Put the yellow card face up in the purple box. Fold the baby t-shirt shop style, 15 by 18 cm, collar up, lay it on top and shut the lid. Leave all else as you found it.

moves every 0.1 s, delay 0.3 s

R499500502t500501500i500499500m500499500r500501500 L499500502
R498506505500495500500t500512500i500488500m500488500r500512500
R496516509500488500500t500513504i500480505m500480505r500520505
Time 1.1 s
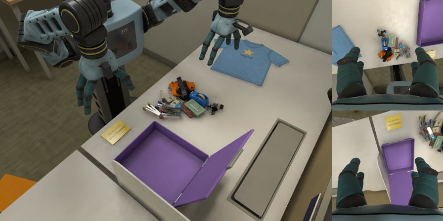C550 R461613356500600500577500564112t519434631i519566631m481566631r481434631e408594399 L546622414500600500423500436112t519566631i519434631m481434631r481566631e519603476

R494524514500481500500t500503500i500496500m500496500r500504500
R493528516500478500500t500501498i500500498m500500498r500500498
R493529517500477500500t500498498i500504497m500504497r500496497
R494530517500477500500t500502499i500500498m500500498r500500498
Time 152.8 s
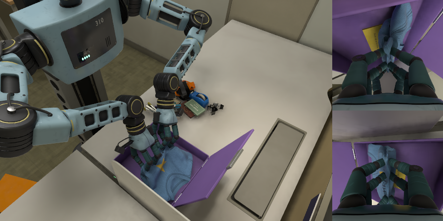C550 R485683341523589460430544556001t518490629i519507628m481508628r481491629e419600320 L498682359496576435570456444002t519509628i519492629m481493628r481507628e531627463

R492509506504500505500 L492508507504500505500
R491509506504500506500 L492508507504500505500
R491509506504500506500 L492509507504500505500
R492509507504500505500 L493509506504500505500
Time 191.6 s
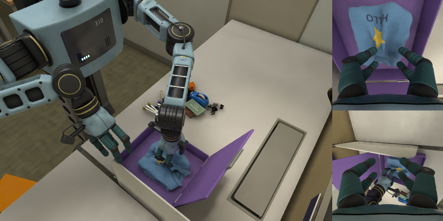C550 R467639328537589471431546555049t519467631i519533631m481532631r481467631e375593318 L505684350502600504563496578044t519531631i519470631m481470631r481530631e512617424

L498516500501500499500
L499516501501500499500
L500511501
hold
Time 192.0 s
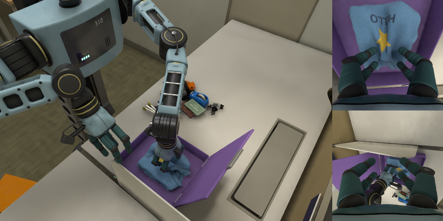C550 R467639328537589471431546555049t519467631i519533631m481532631r481467631e375593318 L503689348505600506562492578045t519531631i519470631m481470631r481530631e506619420

hold
L500500502
hold
hold
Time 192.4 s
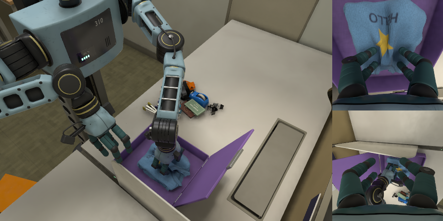C550 R467639329537589471431546555049t519467631i519533631m481532631r481467631e375593318 L502692347505600507562491578045t519531631i519470631m481470631r481530631e503621419

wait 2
L500501502
L500503501
L500504501
L499505501
L499504502
L500504502
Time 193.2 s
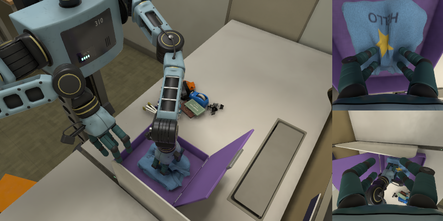C550 R467639329537589471431546555049t519467631i519533631m481532631r481467631e375593318 L503693348505600507562491578045t519531631i519470631m481470631r481530631e503621419

L500504502
L500505501
L499505501
L500506501i500499500
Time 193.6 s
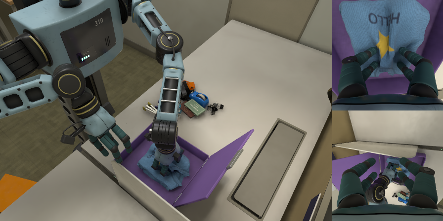C550 R467639329537589471431546555049t519467631i519533631m481532631r481467631e375593318 L503695348505600507562491578045t519531631i519470631m481470631r481530631e503622418

L500499502
Lt499499500
Lr500500501
hold
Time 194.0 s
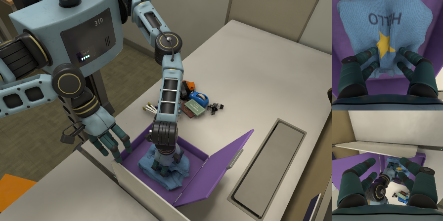C550 R467639329537589471431547555049t519467631i519533631m481532631r481467631e375593318 L502696347505600507562491578045t519531631i519470631m481470631r481530631e502623418

hold
hold
Li500499501m500499501
hold
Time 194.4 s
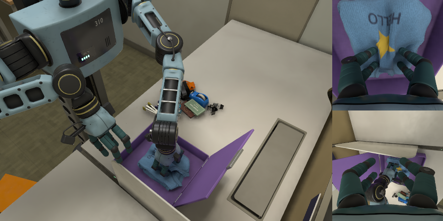C550 R467639329537589471431546555049t519467631i519533631m481532631r481467631e375593318 L503695348505600507562491578045t518530631i519470631m481470631r481531631e502622418

L500501501501500499500t501500500i500499501
L500502501502500498500
L499502501503500497500r500501499
L499503501503500497500t500503500i500496500m500497500r500503499
L499503501i500495500r500504499
L499503500t500506500i500492500m500494500r500506500
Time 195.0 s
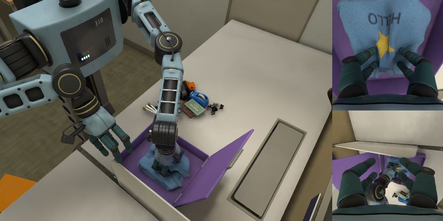C550 R467639329537589471431546555049t519467631i519533631m481532631r481467631e375593318 L503695347506599508562490577045t519530631i519470631m481469632r481530632e501622418

L498503500500500500500t500504500i500491501m500493500r500505500
L498503499499500500500t500505500i500487500m500490499r500505500
L497503499t500503500i500486500m500490499r500503500
L497503499499500500500t500504500i500484500m500488499r500504500
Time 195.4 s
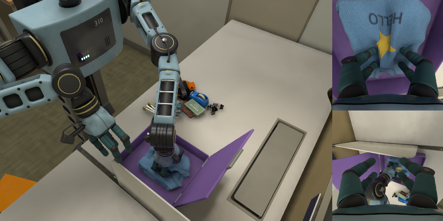C550 R467639329537589471431547555049t519467631i519533631m481532631r481467631e375593318 L502695347508599510562487577048t519534631i519469631m481468631r481534631e498622416

L497502499i500485500m500490500
L497502499t500503500i500486500m500492500
L498503500500500500500
Lm500497500
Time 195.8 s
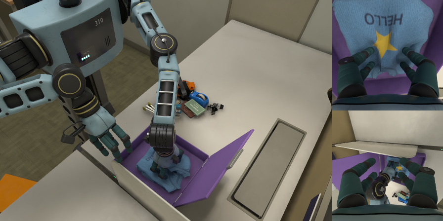C550 R467639329537589471431546555049t519467631i519533631m481532631r481467631e375593318 L502696346508599509562488577059t519538631i519463630m481461630r481538631e498623416

hold
L499502502t500498500i500501501m500502501r500496500
Lt500493500i500512501m500512501r500489500
Lt500488499i500520499m500520499r500482498
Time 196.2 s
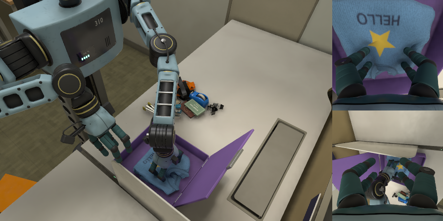C550 R467639329537589471431546555049t519467631i519533631m481532631r481467631e375593318 L501696346507599508563489577070t519541631i519454630m481455630r481540631e497623415

Lt500489499i500520499m500519499r500483498
Lt500492499r500489499
Lt500494500
Lt500495500
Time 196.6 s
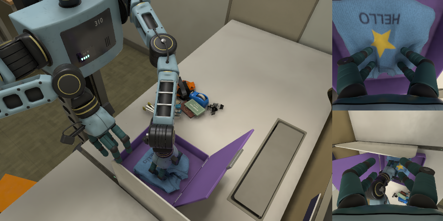C550 R467639328537589471431546555049t519467631i519533631m481532631r481467631e375593318 L501696345507599508563489577051t519532631i519465630m481467631r481528630e498623415

Lm500501500
Li500502501r500500501
Li500501501
hold
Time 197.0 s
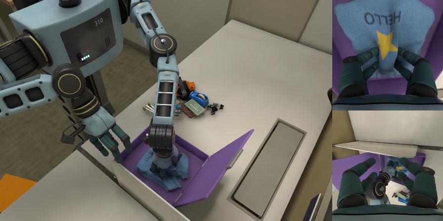C550 R467639329537589471431546555049t519467631i519533631m481532631r481467631e376593318 L501696346507599509562489577034t519525630i519474630m481475630r481521630e497623415

hold
hold
Lm500499500
Li500500501r500501500
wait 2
L501501503t500501501i500498501m500498501r500502501
L502501504t500508501i500492501m500492501r500509501
L503501506t500511501i500490501m500490501r500513501
L503501506t500518500i500482500m500483500r500520500
L503501506t500508500i500489500m500491500r500510500
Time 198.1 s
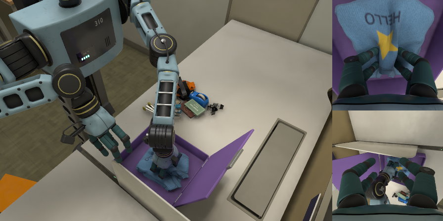C550 R467639329537589471431546555049t519467631i519533631m481532631r481467631e375593318 L501696346507599509562489577035t519525631i519474631m481474631r481523631e497623415

L503502506t500511499i500481499m500484499r500513499
L503502506t500507500i500483500m500486500
L502502506t500508500i500481499m500484499r500509500
L502502505i500484499m500488499
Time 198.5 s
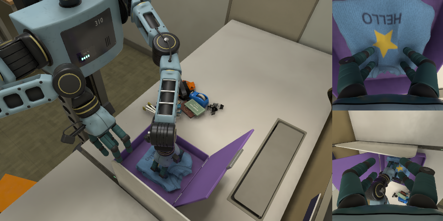C550 R467639329537589471431546555049t519467631i519533631m481532631r481467631e375593318 L502695347507599509562489577060t519540631i519464631m481462631r481539632e500622417

Li500487499m500491499r500504500
Li500490499r500503500
Lr500503499
Li500494499m500498500
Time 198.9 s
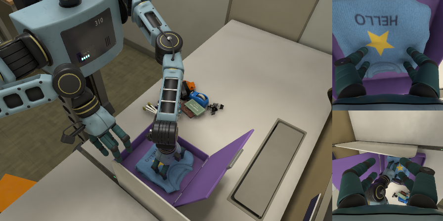C550 R467639329537589471431546555049t519467631i519533631m481532631r481467631e375593318 L503695349507599508562489577082t519548631i519450631m481448630r481547631e502622418

Lt500497500i500506501m500507501r500495500
Lt500491500i500517502m500517502r500486501
Lt500485500i500525501m500525501r500478500
Lt500489499i500520500m500519500r500484499
Lt500492499i500515499m500513499
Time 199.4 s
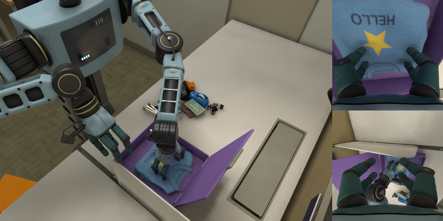C550 R467639329537589471431546555049t519467631i519533631m481532631r481467631e375593318 L503695348507599508563490577083t519547631i519448630m481448631r481546631e503622418

Lt500492499i500511498m500509498r500493498
Li500507499m500505499r500496499
Lr500497500
Lt500497500m500502500
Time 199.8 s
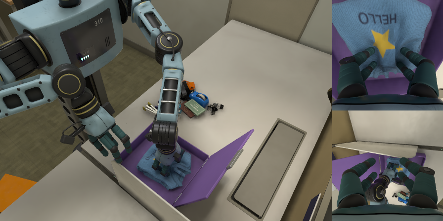C550 R467639328537589471431546555049t519467631i519533631m481532631r481467631e375593318 L503696348507599508562489577050t519533631i519467631m481468631r481529631e502622418

Li500502501
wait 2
L499501501
L497501499t500503501i500498501m500497501r500504501
L496501498t500510501i500491501m500491501r500511501
L495501497t500515501i500486501m500486501r500517501
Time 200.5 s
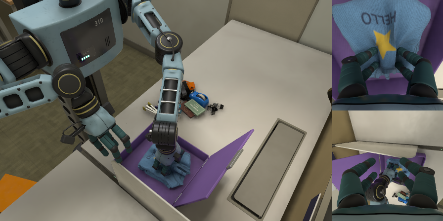C550 R467639329537589471431546555049t519467631i519533631m481532631r481467631e375593318 L503696348507599509562489577040t519527630i519471630m481472630r481525630e502622418

L495501497t500512500i500484500m500486500r500515500
L495501497i500485500m500487500
L494502497i500487500m500489500
L495502497i500489500
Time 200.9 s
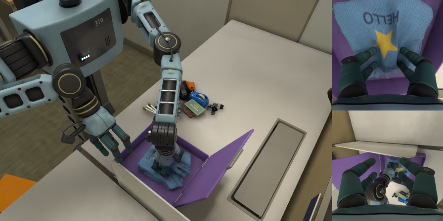C550 R467639329537589471431546555049t519467631i519533631m481532631r481467631e375593318 L503696347507599509562489577051t519536631i519468631m481467631r481534631e500622417

L494502497i500490500m500493499
L495501497t500495500i500500501m500501500r500495500
L496498499500500500500i500505500m500504500
L497495501499500500500m500505500
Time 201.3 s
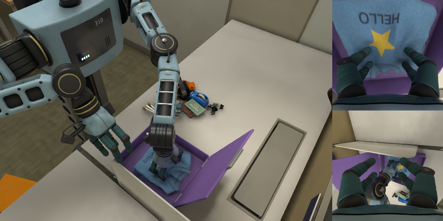C550 R467639329537589471431546555049t519467631i519533631m481532631r481467631e375593318 L501695346507599509562489577069t519543631i519458631m481456631r481543631e498622416

L499492502499500501500t500499500i500505500m500505500
L500490502498500501500t500493499i500510499m500510499r500490499
L501484503t500480496i500529495m500529495r500470494
L501479504498500501500t500468490i500545484m500545484r500455482
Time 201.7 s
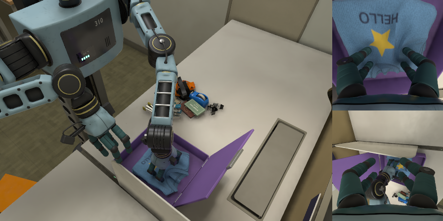C550 R467639328537589472431546555049t519467631i519533631m481532631r481467631e375593318 L500695345507599508562489577063t519538631i519459631m481458631r481539631e497622415

L501475504498500502500t500505501i500495501m500496501r500507501
L501478504498500502500t500517504
L501486503m500474506
hold
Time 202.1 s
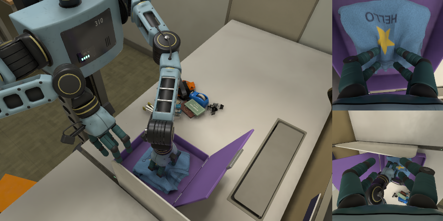C550 R467639329537589471431546555049t519467631i519533631m481532631r481467631e375593318 L500690345506600506563492578018t519519627i519485627m481484627r481513626e501620417

hold
hold
hold
hold
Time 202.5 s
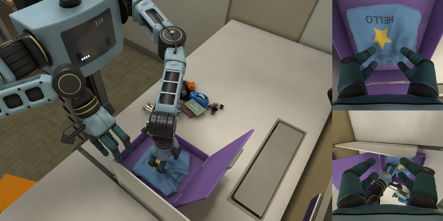C550 R467639329537589471431546555049t519467631i519533631m481532631r481467631e375593318 L500685345504600504563494578052t519535631i519467631m481467631r481533631e505617419

L505499505t500495500i500505500m500505500r500495500
L510500509499500500500
L514500512499500501500t500495500i500505500m500505500r500495500
L516500513t500495500i500505500m500505500r500495500
L516500512499500501500t500495500i500505500m500505500r500495500
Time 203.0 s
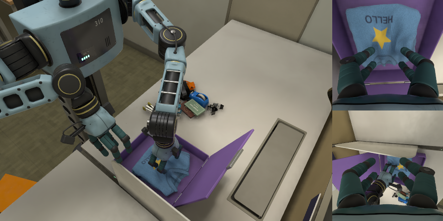C550 R467639328537589471431546555049t519467631i519533631m481532631r481467631e375593318 L501685346504600505563494578050t519533631i519467631m481467631r481533631e505617419

L515499512t500496499i500505499m500505499r500495499
L515499512499500501500t500487496i500520494m500519495r500480494
L514501512t500499500i500501500m500501500r500499500
L511506509
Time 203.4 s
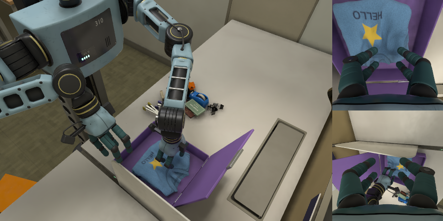C550 R467639329537589471431546555049t519467631i519533631m481532631r481467631e375593318 L506685350503600503563496578039t519527631i519472631m481472631r481527631e510617423

L506512506t500506502
L503515504m500496501
L501516503
L500511503
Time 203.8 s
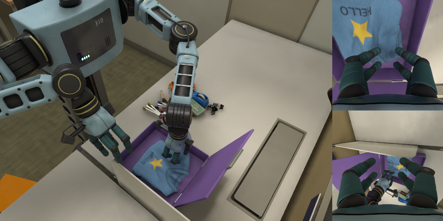C550 R467639329537589471431546555049t519467631i519533631m481532631r481467631e375593318 L511686353502600503563497578031t519524631i519477630m481476630r481523630e515618427

L500506502
hold
hold
hold
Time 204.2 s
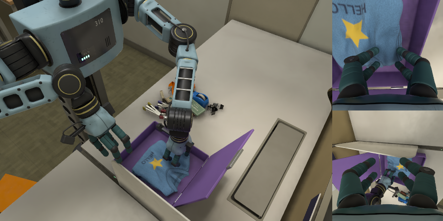C550 R467639328537589471431546555049t519467631i519533631m481532631r481467631e375593318 L511691353502600503563497578035t519526631i519475631m481474631r481525631e514620427

hold
L500501502
L500503502
L500505502
L499505501
L499505501
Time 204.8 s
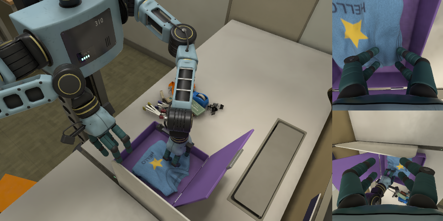C550 R467639329537589471431546555049t519467631i519533631m481532631r481467631e375593318 L511692353502600503563497578035t519526631i519475631m481474631r481525631e514620427

L500505501
L500505502
L500505502
L500505502
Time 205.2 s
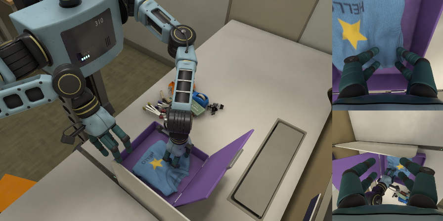C550 R467639328537589471431546555049t519467631i519533631m481532631r481467631e375593318 L511694353502600503563497578035t519526631i519475631m481474631r481525631e513621427

L500505501
L500505501
L500505501
L500506502
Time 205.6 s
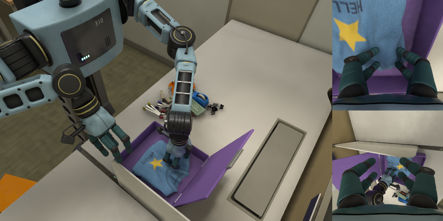C550 R467639329537589471431546555049t519467631i519533631m481532631r481467631e375593318 L511695353502600503563497578035t519526631i519475631m481474631r481525631e513622427

L500506502
L500499501
L500499501i500498501
hold
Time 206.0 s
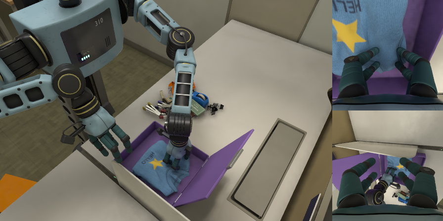C550 R467639329537589471431546555049t519467631i519533631m481532631r481467631e375593318 L511697353502600503563497578035t519526631i519475631m481474631r481525631e512623426

hold
hold
hold
hold
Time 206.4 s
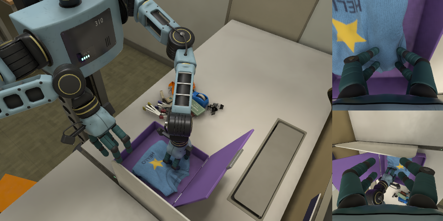C550 R467639329537589471431546555049t519467631i519533631m481532631r481467631e375593318 L511697353502600503563497578035t519526631i519475631m481474631r481525631e512623426

Lt499500500i500498501
L500501502
hold
Lt500498499i500500501m500501500r500499500
L499502501t501495499i500507499m500507499r500493499
Lt501488497i500519494m500518495r500482495
L498501500t500479492i500533485m500531486r500469486
L498501500t500473487i500539477m500537478r500462477
L498501499t500479490i500530482m500528483r500471483
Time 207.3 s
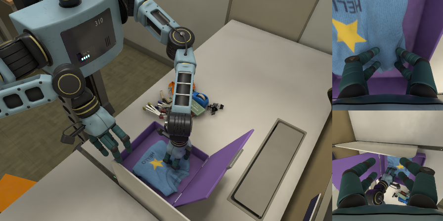C550 R467639329537589471431546555049t519467631i519533631m481532631r481467631e375593318 L511697353502600503563497578030t518523630i519477631m481478630r481522631e513623426

L498501499t500484494i500523488m500522489r500478489
L498501499t500480490i500530481m500529482r500472482
L498501499t500479490m500529482r500471482
L498501499t500477488i500533477m500532478r500468478
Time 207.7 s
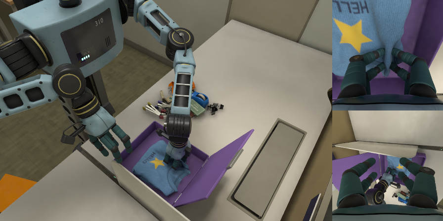C550 R467639329537589471431546555049t519467631i519533631m481532631r481467631e375593318 L511697353502600503563497578008t519513627i519489627m481490627r481509627e512623426

L497501499i500534477
L497502499t500477488i500534476m500533477r500467477
hold
L498501500
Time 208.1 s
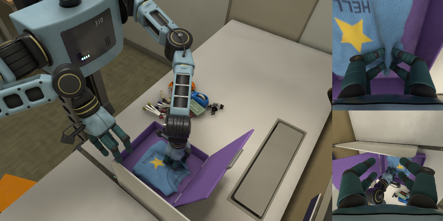C550 R467639329537589471431546555049t519467631i519533631m481532631r481467631e375593318 L511698352502600503563496578008t519513628i519489628m481490628r481510627e511623425

L498501500i500534476
L498502500t500476487
hold
hold
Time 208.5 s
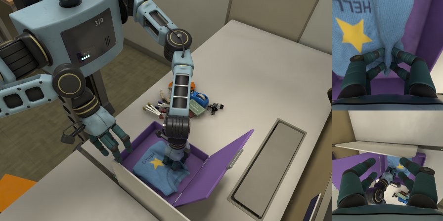C550 R467639329537589471431546555049t519467631i519533631m481532631r481467631e375593318 L510698352502600503563496578008t519513628i519489628m481490628r481510628e510624424

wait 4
L499497500495500503500
L498494499491500507500
L498491499488500509500
L498490499487500510500
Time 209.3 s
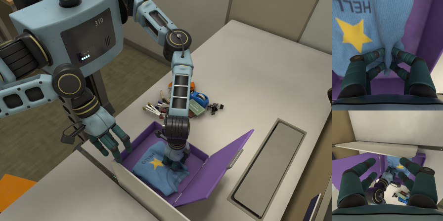C550 R467639329537589471431546555049t519467631i519533631m481532631r481467631e375593318 L510698351502600503563496578007t519513628i519489628m481490628r481510628e510624424

L498488499487500510500i500535475m500533476
L498488499486500511500
L498488499487500511500
L499489499487500510500i500536474
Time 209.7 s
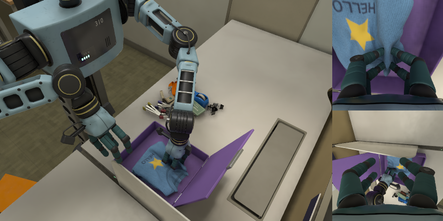C550 R467639328537589472431546555049t519467631i519533631m481532631r481467631e375593318 L509695350494599492562510577007t519512628i519489628m481490628r481509627e516624430

L498492498487500511500i500537474
L498495498486500511500m500534475
L497497498486500511500
L496497498486500511500t499478488i500538473
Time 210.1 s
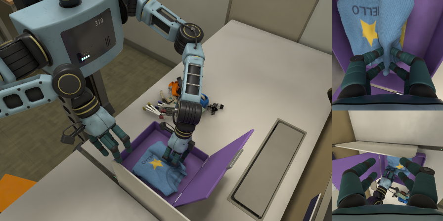C550 R467639329537589472431546555049t519467631i519533631m481532631r481467631e375593318 L508691349481595477560530574007t519511627i519488629m481490628r481509627e521626438

L496498498486500511500r500467476
L496497497486500511500i500538472
L497498497486500511500m500535474
L497498497486501511500
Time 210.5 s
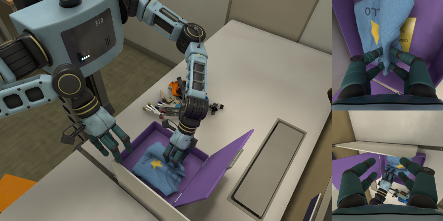C550 R467639329537589472431546555049t519467631i519533631m481532631r481467631e375593318 L507690348470587462555548568007t519510627i519487630m481489629r481508627e524630444

L497499497485500511500
L496498497485500511500r500468477
L496498497486500511500i500539471m500536474
L497498497487500511500
